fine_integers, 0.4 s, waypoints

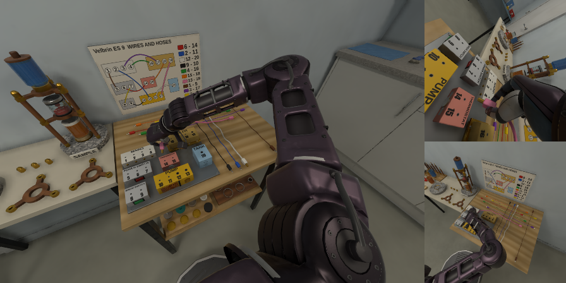R 528 -148 111, 31 -19 -93, 53 85 0, 3, tips 15 29 104, 14 51 105, 6 38 52, -9 36 47, -18 35 43. Base. Head -39 47. Camera 114 -52 532, 53 -43 -73, -63 -78 0
52849,-14813,11119,7611,26749,-1356,282,1457,2893,10403,1379,5106,10508,567,3762,5234,-894,3631,4724,-1832,3475,4266,0,0,0,-6773,8142

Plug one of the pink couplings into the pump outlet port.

47694,-15928,11428,2210,24807,-738,115,1584,4498,9799,1597,3523,9909,564,3764,5226,-911,3654,4714,-1801,3476,4265,0,0,0,-6773,8142
